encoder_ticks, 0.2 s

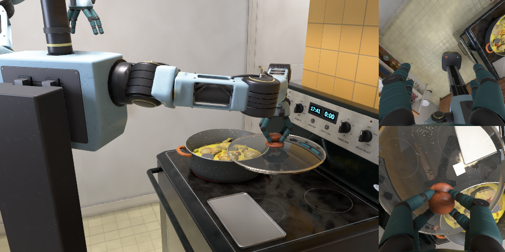R joints 57 79 -57 83 -96 91 76, 449 -524 1107, 0 0 -100, -27 96 0, 23, tips 20 -20 129, 19 19 131, -19 17 130, -19 -17 130. L joints 151 31 -125 73 -44 109 -57, 453 218 1460, 0 0 -100, 0 -100 0, 112, tips 19 66 131, 19 -66 131, -19 -66 131, -19 66 131. Torso joints 869. Base. Camera -644 -611 1535, 88 32 -34, 34 -94 -2
2702,2950,1402,2988,954,3078,2909,23,20,-20,129,19,19,131,-19,17,130,-19,-17,130,3771,2406,630,2880,1551,3283,1403,112,19,66,131,19,-66,131,-19,-66,131,-19,66,131,869,0,0,2048

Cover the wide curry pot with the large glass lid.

2737,2862,1397,3016,917,3113,2958,9,19,4,118,19,-19,107,-19,-16,110,-19,17,109,3772,2408,630,2883,1551,3282,1403,112,19,66,131,19,-66,131,-19,-66,131,-19,66,131,869,0,0,2048
